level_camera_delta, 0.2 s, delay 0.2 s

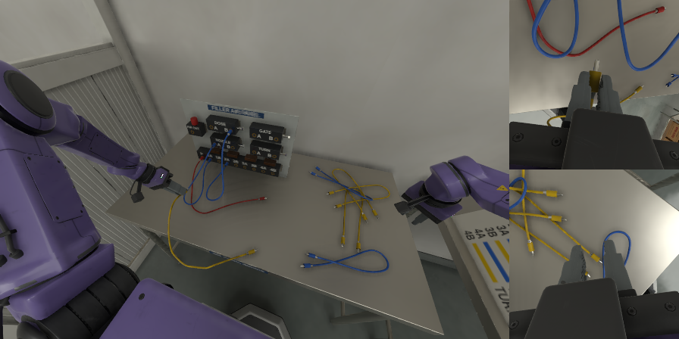R 478 470 260, 25 96 11, 42 0 -91, 25. L -286 534 399, 56 83 9, 82 -53 -23, 13. Base. Head 20 46. Camera 692, 0 72 70, 100 0 0

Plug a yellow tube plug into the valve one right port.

R499500500500500500500 L431444600523487487488 B500500500 E499500
